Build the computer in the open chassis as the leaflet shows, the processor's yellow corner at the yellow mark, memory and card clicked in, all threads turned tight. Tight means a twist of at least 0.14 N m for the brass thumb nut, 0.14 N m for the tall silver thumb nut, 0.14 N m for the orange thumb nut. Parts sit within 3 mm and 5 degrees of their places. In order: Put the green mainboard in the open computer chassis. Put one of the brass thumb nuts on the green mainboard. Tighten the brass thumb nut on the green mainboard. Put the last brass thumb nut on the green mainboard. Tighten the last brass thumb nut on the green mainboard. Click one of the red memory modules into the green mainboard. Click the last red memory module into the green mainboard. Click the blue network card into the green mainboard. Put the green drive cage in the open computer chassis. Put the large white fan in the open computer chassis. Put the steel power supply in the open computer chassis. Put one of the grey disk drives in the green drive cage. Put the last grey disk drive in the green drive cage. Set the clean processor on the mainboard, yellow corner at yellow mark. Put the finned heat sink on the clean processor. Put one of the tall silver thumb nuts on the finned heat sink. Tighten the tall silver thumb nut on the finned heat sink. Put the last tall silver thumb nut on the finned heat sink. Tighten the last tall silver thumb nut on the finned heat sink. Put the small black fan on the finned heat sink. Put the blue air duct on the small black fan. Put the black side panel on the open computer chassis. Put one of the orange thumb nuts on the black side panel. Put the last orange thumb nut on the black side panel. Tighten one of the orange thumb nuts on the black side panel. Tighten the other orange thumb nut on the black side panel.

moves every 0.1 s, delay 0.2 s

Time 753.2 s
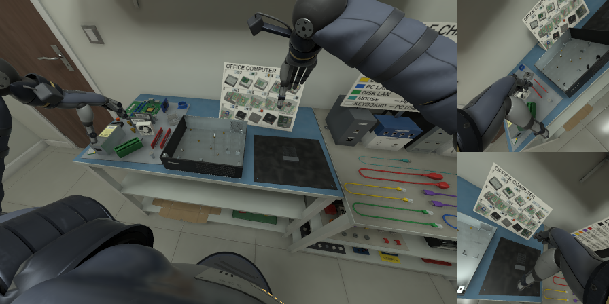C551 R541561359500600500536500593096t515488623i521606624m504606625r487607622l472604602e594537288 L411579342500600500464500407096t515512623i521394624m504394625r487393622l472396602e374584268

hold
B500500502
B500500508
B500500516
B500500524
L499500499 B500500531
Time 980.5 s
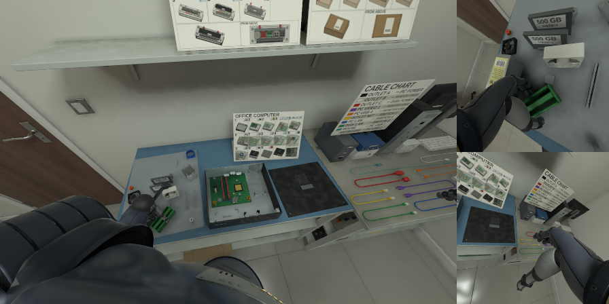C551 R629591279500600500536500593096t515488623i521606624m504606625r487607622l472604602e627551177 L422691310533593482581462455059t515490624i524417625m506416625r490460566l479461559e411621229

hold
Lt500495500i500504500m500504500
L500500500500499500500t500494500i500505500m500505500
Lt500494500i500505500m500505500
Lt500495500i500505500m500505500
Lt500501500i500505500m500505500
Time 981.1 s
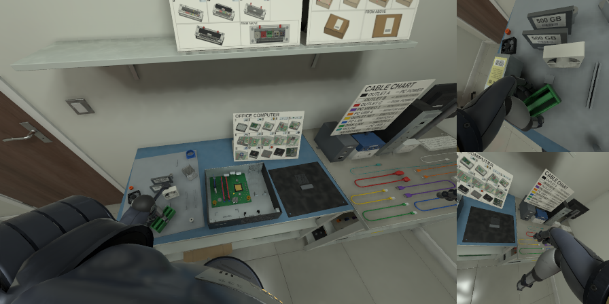C551 R629591279500600500536500593096t515488623i521606624m504606625r487607622l472604602e627551177 L422691310533593482581463456051t515486624i524421625m506420625r490460566l479461559e411621229

Lt501486498i499507499m500506498r500500499l500500499
Lt503469493i498513498m500513496r500500497l500500497
Lt504456486i498518496m500517494
L500498500t504459486i498519495m500518494r500500497
L500495500t504459486i498522495m499520494r500500497l501499498
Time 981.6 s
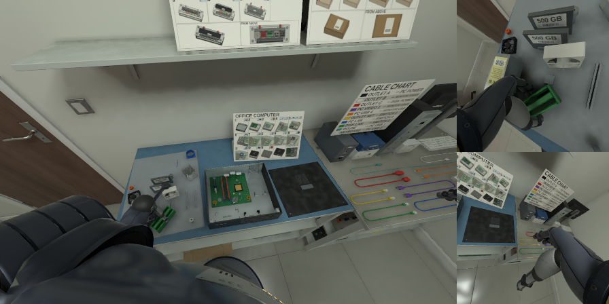C551 R629591279500600500536500593096t515488623i521606624m504606625r487607622l472604602e627551177 L422691310533593482582463456045t515483624i523424625m506424625r490460564l478460557e411621229

L501487500500501500500t504464488i498521495m499520494l501499498
L504479500500502500500t503469491i499518496m499518495r500500497l501499498
L512473501500505500500t502475494i499515497m500514496r500499497l500500498
L522469502500508500500t501481496i499512498m500511497l500500498e493499506
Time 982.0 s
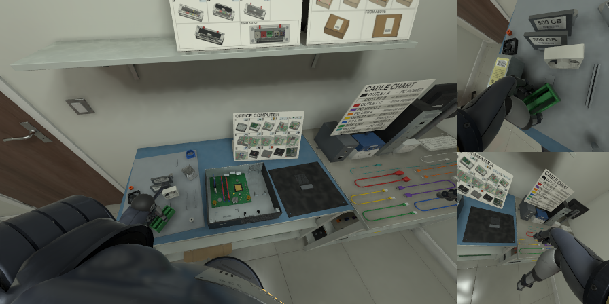C551 R629591279500600500536500593096t515488623i521606624m504606625r487607622l472604602e627551176 L423687309533593482581463455043t515481624i523423625m506423625r490460561l479460555e410621228

L534470503500511500500t501486498i499509499m500509498r500499497l500500498e495502511
L542473504500514500500t501488498i500508499m500507498l500499498e500506516
L546476504500516501500r500499498e503509521
L549477504500516501500t501482497i499510499m500510498e506512525
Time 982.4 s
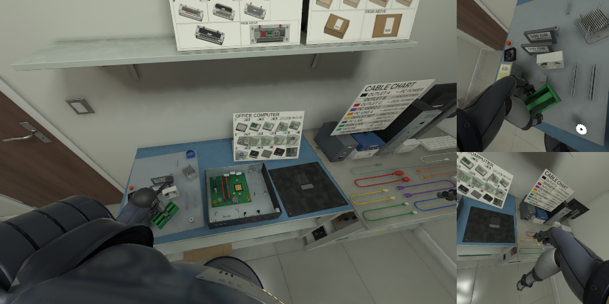C551 R629591279500600500536500593096t515488623i521606624m504606625r487607622l472604602e627551177 L434674311530593478575463444045t515483624i524423625m506423625r490459557l478459552e409621232

L550479504501517500500t502474494i498514497m499513496r500498499e510514529
L551481504501518500500t503470493i498516497m499515496e514515531
L551485504500518500500t503471493e519515533
L552488504500517500500t502472493e523514533
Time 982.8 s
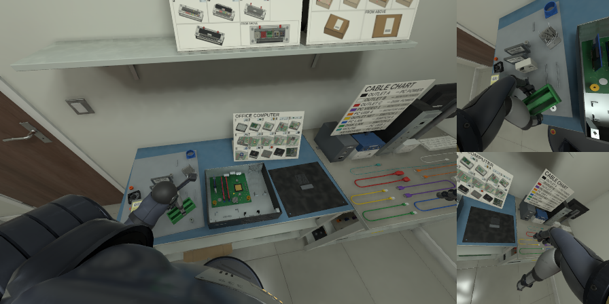C551 R629591279500600500536500593096t515488623i521606624m504606625r487607622l472604602e627551177 L455665312522594473559465427044t515482624i524424625m506423625r490458556l478459551e413627244

L554492504500518500500t502474494i499514497m500514496e526514532
L554496504501518499500t502476495m500512497e529512530
L551502504501517499500t502478495i499512498
L546508503501516500500t502479496m500511497
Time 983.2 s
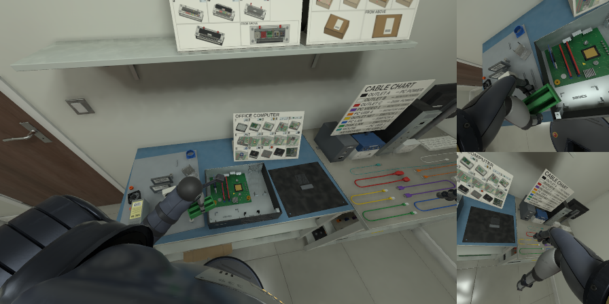C551 R629591279500600500536500593096t515488623i521606624m504606625r487607622l472604602e627551177 L478660314513594469537466414044t515482624i524424625m506423625r490457556l478459551e424633259

L538519502500513500500t502481496i499511498m500510497
L527531501500509499500
L516539501501505499500i499510498
L507542500501503499500t501480496i499511498
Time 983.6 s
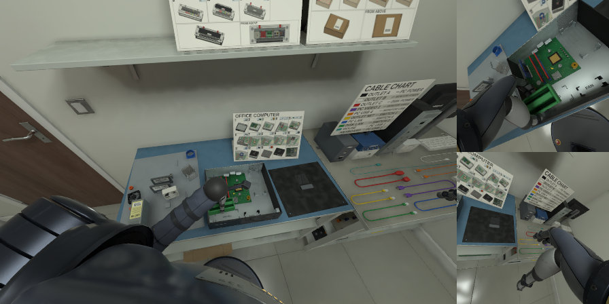C551 R629591279500600500536500593096t515488623i521606624m504606625r487607622l472604602e627551177 L496666315505594467518467407044t515482624i524424625m507423625r490457556l478459551e433635264

L502538499t501478496i499512498m499512497
L499529500t502476495i499514498m499513497e496499497
L499518500t502475494m499513496
L499509500
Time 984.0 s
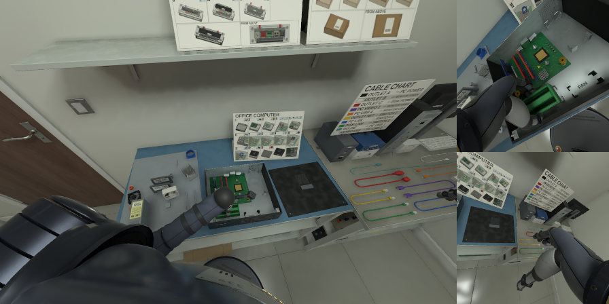C551 R629591279500600500536500593096t515488623i521606624m504606625r487607622l472604602e627551177 L499683315505594467513467407044t515482624i524424625m506423625r490457556l478459551e433635262

Lt502477495i499513497m500512496
L499501500t502478496i499512498m500512497
Lt502479496m500511497
Lt502480496i499511498m499510497
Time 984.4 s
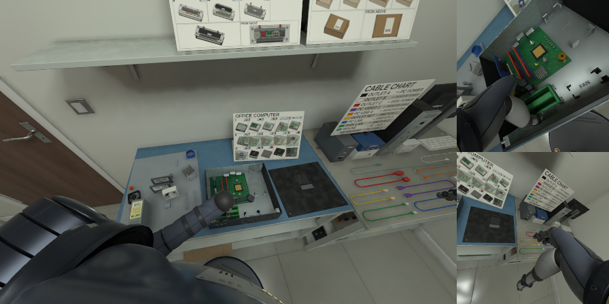C551 R629591279500600500536500593096t515488623i521606624m504606625r487607622l472604602e627551177 L499687315505595468514467406044t515482624i524424626m506423625r490457556l478459551e432635262

L500499500t501481496i499510498
Lt501482497m499509498
hold
Lt502480496i499511498m500511497
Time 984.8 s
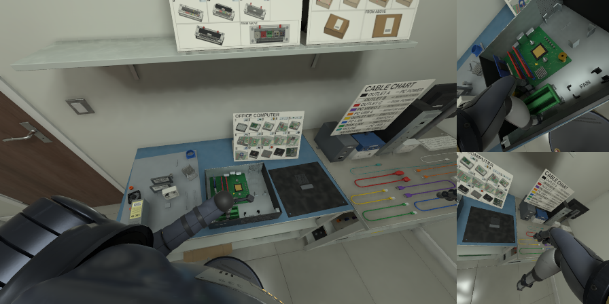C551 R629591279500600500536500593096t515488623i521606624m504606625r487607622l472604602e627551177 L499687315505595468514467406044t515482624i524424626m506423625r490457556l478459551e432635262

Lt502478496i499512498
hold
Lt502478495
L500500499500500502500
L500501499500499504500
L501501498500499505500
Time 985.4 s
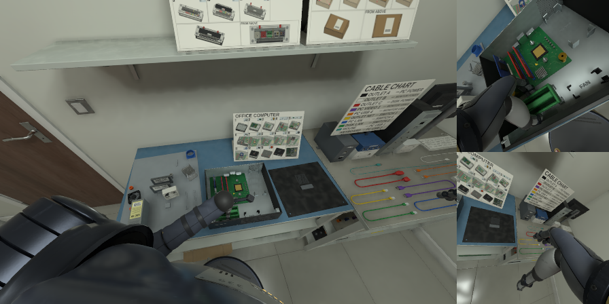C551 R629591279500600500536500593096t515488623i521606624m504606625r487607622l472604602e627551177 L499687315505595468514467406044t515482624i524424625m506423625r490457556l478459551e433635262

L501501498500500505500
L500503499t502480496
L500504500500500501500
L500504500
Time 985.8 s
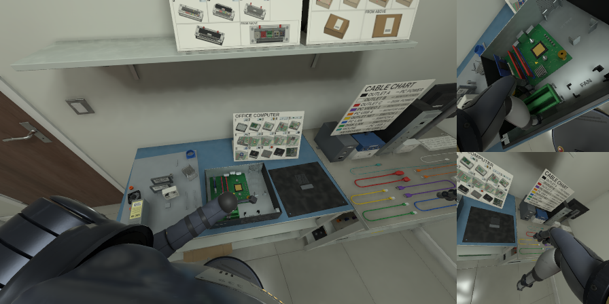C551 R629591279500600500536500593096t515488623i521606624m504606625r487607622l472604602e627551177 L499687314499595468517468407044t515482624i524424626m506423625r490457556l478459551e435636263

L502502501
L502501501
L503501500
L502501500500500499500
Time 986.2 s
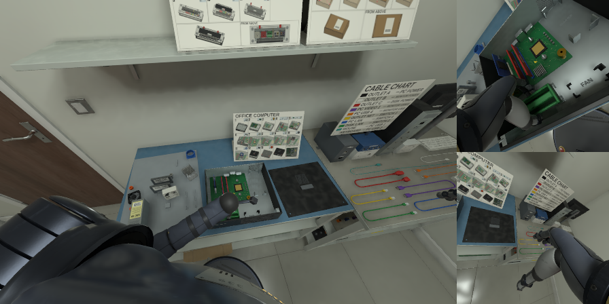C551 R629591279500600500536500593096t515488623i521606624m504606625r487607622l472604602e627551177 L500689315498595468517469407044t515482624i524424626m506423625r490457556l478459551e436636263

L501501500500500497500
L500501500501500496500
L500502500501500496500
L500503500500500497500
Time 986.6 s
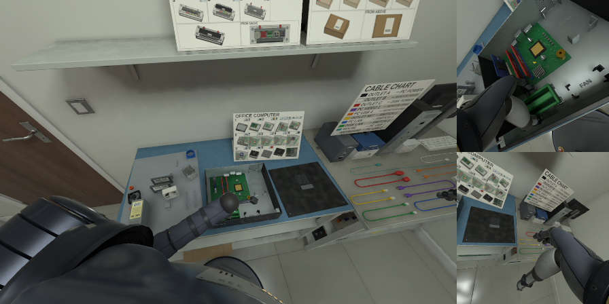C551 R629591279500600500536500593096t515488623i521606624m504606625r487607622l472604602e627551177 L500689315500595468516468407044t515482624i524424625m506423625r490457556l478459551e435636262

L500504500500500498500
L499504500500500498500
L499504500
hold
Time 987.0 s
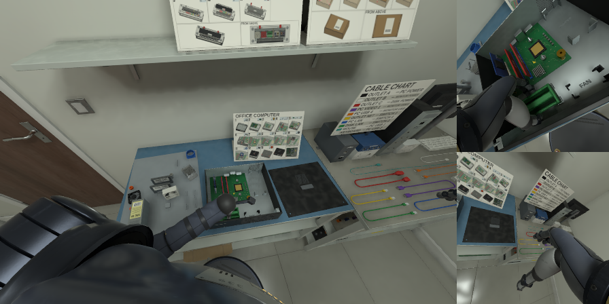C551 R629591279500600500536500593096t515488623i521606624m504606625r487607622l472604602e627551177 L500691315504595468515468406044t515482624i524424625m506423625r490457556l478459551e433636261

hold
Lt502477495
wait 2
Lt501488498i499506499m500506498
L500501501t500501500i500501500m500501500
L500501502t500501500i500498500m500499500
L499500502t500502500i500497500m500497500
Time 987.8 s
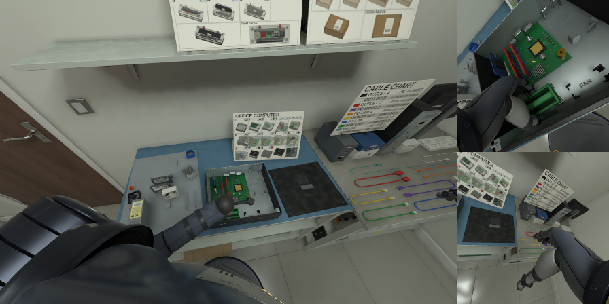C551 R629591279500600500536500593096t515488623i521606624m504606625r487607622l472604602e627551177 L499691315505595469515468406045t515483624i524424625m506423625r490457556l478459551e433636261

L499498501t500502500i500495500m500495500
L499494501
L500486500t500502500
L500477500t500501500r500500501l500500501
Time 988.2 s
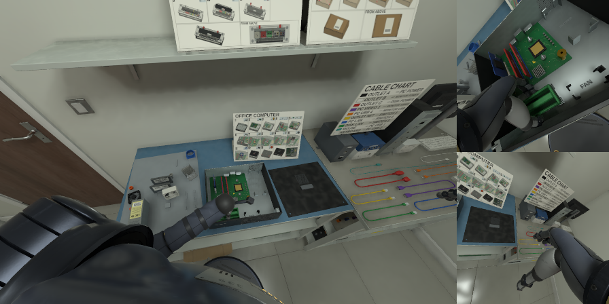C551 R629591279500600500536500593096t515488623i521606624m504606625r487607622l472604602e627551177 L499691315505595468515468406053t515487624i524420625m506420625r490457556l478459551e433635261

L500467500r500500503l500500503e498499506
L500459500r500501503l500501503
L500455500r500502507l501502505
L501453500t500499500r500501504
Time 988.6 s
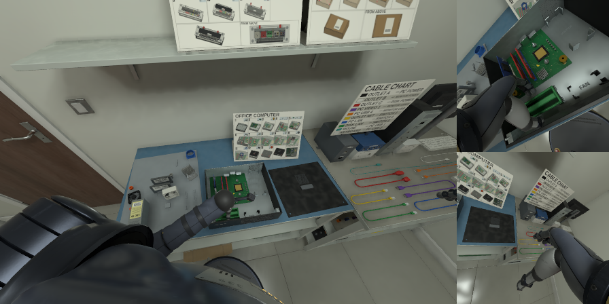C551 R629591279500600500536500593096t515488623i521606624m504606625r487607622l472604602e627551177 L499679315505595469515468406055t515488624i524419625m506418625r490457558l478459553e433635263

L500456500r500500504l500500503
L500461500r500500502l500500502
L500471500
L500481500r500500502l501501502
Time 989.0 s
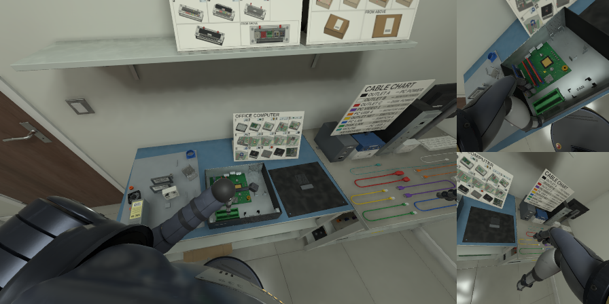C551 R629591279500600500536500593096t515488623i521606624m504606625r487607622l472604602e627551177 L499660315505595469515468406055t515488624i524419625m506418625r490459563l478460557e437636268

L500491500r500500502
Lr500501501
Lr500501501
hold
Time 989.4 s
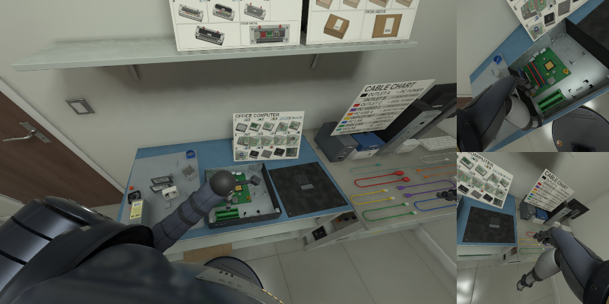C551 R629591279500600500536500593096t515488623i521606624m504606625r487607622l472604602e627551177 L499653315505595469515468406054t515488624i524419625m506418625r490459566l479461559e439636270

hold
R500505500e500506500 L500505500e497505503
R500513500e500515500 L500513500e497513503
R500521500e500520500 L500521500e498519500
R500524501e500520500 L500525500e498521497
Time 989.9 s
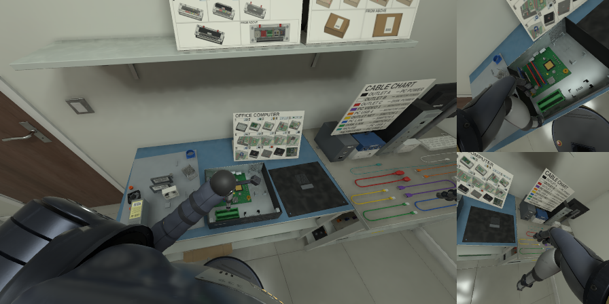C551 R629592279500600500536500593096t515488623i521606624m504606625r487607622l472604602e627552177 L499653315505595469515468406054t515488624i524419625m506418625r490460566l479461560e438636271

R500524500e500520500 L500524500e498521497
R499522500e500520500 L500521500e499520499
R499516500e500519500 L500516500e500520501
R500508500e500516501 L500508500e502516503
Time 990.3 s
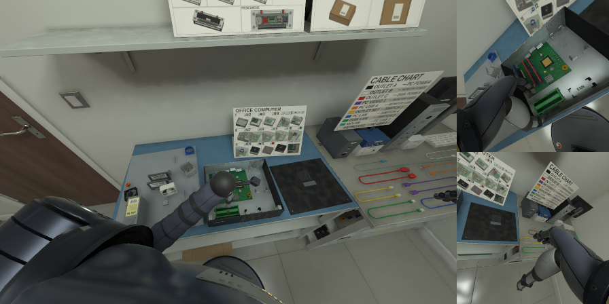C551 R629593279500600500536500593096t515488623i521606624m504606625r487607622l472604602e627552177 L499655315505595468515468406054t515488624i524419625m506418625r490460566l479461560e438636270

hold
hold
hold
L499501500
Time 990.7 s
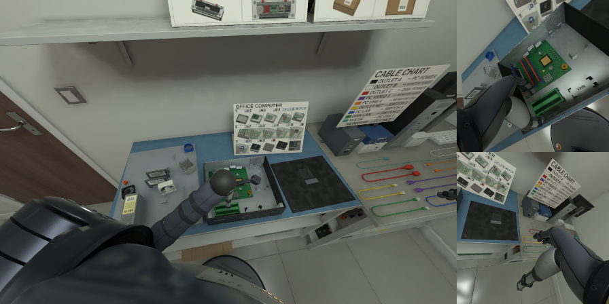C551 R629591279500600500536500593096t515488623i521606624m504606625r487607622l472604602e627552177 L499653315505595469515468406054t515488624i524419625m506418625r490460566l479461560e438636271

Lt500503500i500498500m500498500
L499500505501502500500t500511500i500489500m500489500
L498500510501504500500t500513500i500487500m500487500
L495500519501506500500
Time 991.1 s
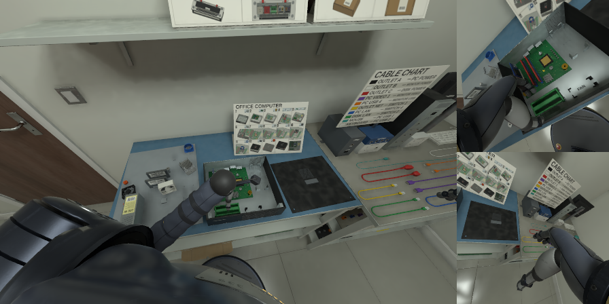C551 R629591279500600500536500593096t515488623i521606624m504606625r487607622l472604602e627552177 L499653316505595469514469406061t514491624i524415626m506415625r490460566l479461560e438635271

R499500500 L493499529502509500500
L489498538503512500500
L485498544504515499500
L481498545505517499500
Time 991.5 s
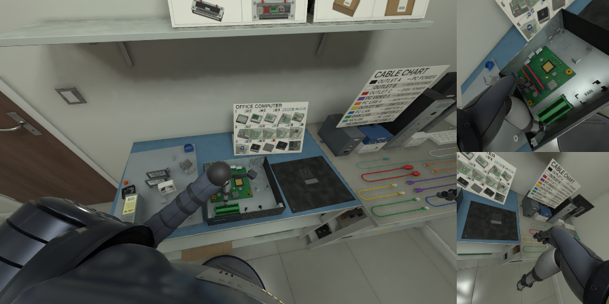C551 R629591279500600500536500593096t515488623i521606624m504606625r487607622l472604602e627552177 L496652328500596471501471404081t514501624i524405626m506405625r490460566l479461560e434633279

L478498544505518499500
L473498542505519499500
L469498539505519498500
L465499533505520498500
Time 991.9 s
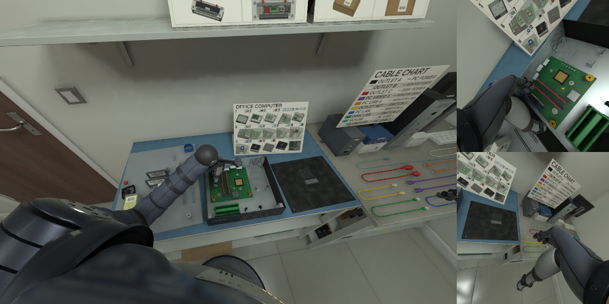C551 R629591279500600500536500593096t515488623i521606624m504606625r487607622l472604602e627552177 L486652347494597478475477406081t514501624i524405626m506405625r490460566l479461560e423627288

L460500528505521497500
L455502520505521497500
L453503511505521497500
L452504502504521496500
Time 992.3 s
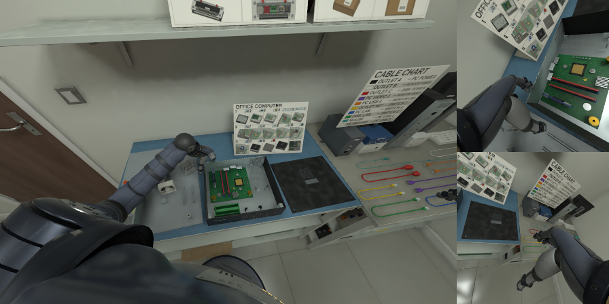C551 R629591279500600500536500593096t515488623i521606624m504606625r487607622l472604602e627552177 L469652360492599487446485417081t514501624i524405626m506405625r490460566l479461560e407618289

L451505494504521496500
L452506486503519497500
L454508480503518497500e471478471
L457509475502517496500e478483468
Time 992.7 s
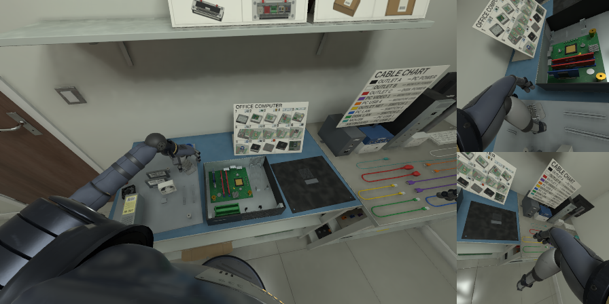C551 R629591279500600500536500593096t515488623i521606624m504606625r487607622l472604602e627552177 L448654358494600495423493436081t514501624i524405626m506405625r490460566l479461560e389606280

L460509472502515497500
L466508472501513498500
L472508474501511498500
L480506481500508498500
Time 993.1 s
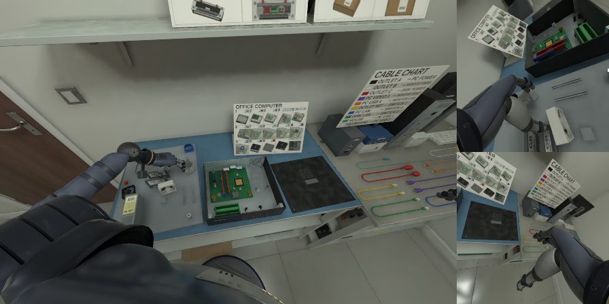C551 R629591279500600500536500593096t515488623i521606624m504606625r487607622l472604602e627552177 L431658347499600499411499455081t514501624i524405626m506405625r490460566l479461560e381599266

L488505488500505499500
L494503494
hold
hold
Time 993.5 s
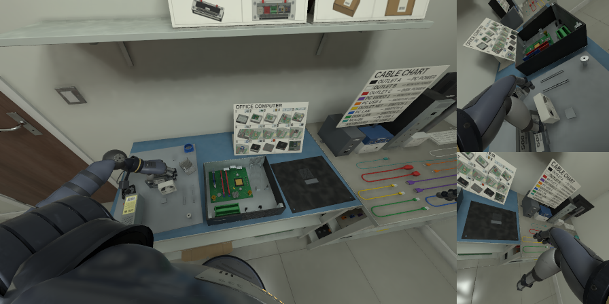C551 R629591279500600500536500593096t515488623i521606624m504606625r487607622l472604602e627552177 L425660341501600501407501463081t514501624i524405626m506405625r490460566l479461560e380599260

hold
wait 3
L501503500
L501506500
L500512500499500501500
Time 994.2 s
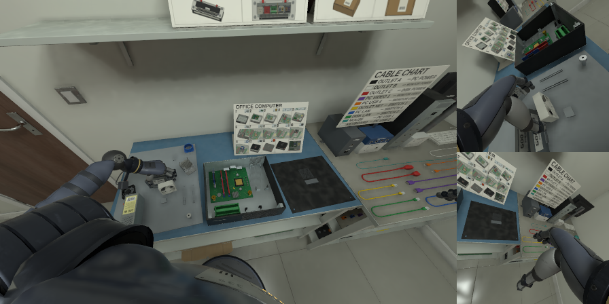C551 R629591279500600500536500593096t515488623i521606624m504606625r487607622l472604602e627552177 L425660341501600500407501463081t514501624i524405626m506405625r490460566l479461560e380599260

L500515500
L500514500
L500509500
L501504499
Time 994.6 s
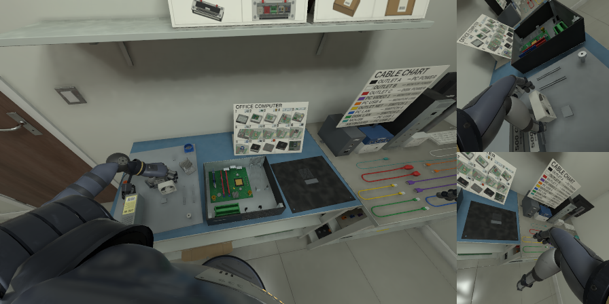C551 R629591279500600500536500593096t515488623i521606624m504606625r487607622l472604602e627552177 L425666341500600499407499463081t514501624i524405626m506405625r490460566l479461560e382601261

hold
hold
hold
Lt501495500i500504500m500504500
